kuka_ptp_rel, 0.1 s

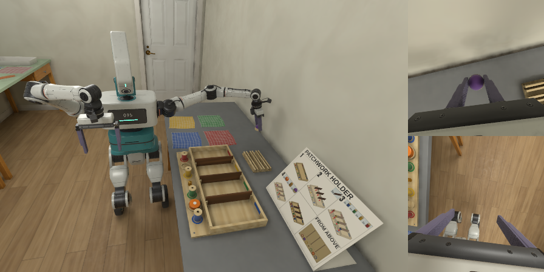R joints 134 22 -105 84 -50 98 -121, 430 -95 225, 0 0 -100, 0 -100 0, 128. L joints 53 112 -59 50 95 -80 25, 126 872 85, 3 29 -96, 99 -13 -1, 45. Torso joints 217. Base. Camera 1269 114 803, -81 25 -53, 25 97 7

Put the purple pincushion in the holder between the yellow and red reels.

L: PTP_REL {A1 1.03, A2 2.73, A3 -1.09, A4 6.87, A5 0.31, A6 0.16, A7 4.77}
L: GRIP(39.9)
